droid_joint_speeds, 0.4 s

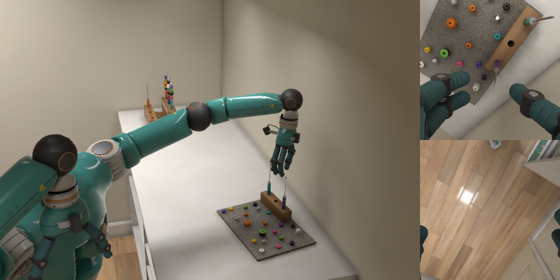R joints 169 100 -90 121 140 -116 4, 279 -284 1166, -1 0 -100, 47 88 0, 126, tips 0 -75 146, 12 74 147, -12 74 147. L joints 115 78 -78 46 -79 104 66, 576 507 1003, -3 -8 -100, 32 94 -8, 40, tips 0 29 145, 12 -28 147, -12 -28 147. Torso joints 393. Base. Camera 724 -909 1772, -24 87 -43, 96 27 0

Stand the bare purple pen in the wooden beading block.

[-0.01, 0.00, 0.00, 0.00, -0.01, 0.00, -0.01, 0.00, 0.000, 0.000, 0.000, 0.000, 0.000, 0.000, 0.000, 0.000, 0.000, -0.30, -0.04, 0.02, 0.09, 0.06, -0.30, -0.01, 0.68, 0.000, 0.000, 0.000, 0.000, 0.000, 0.000, 0.000, 0.000, 0.000, 0.000, 0.000, 0.000, 0.000]
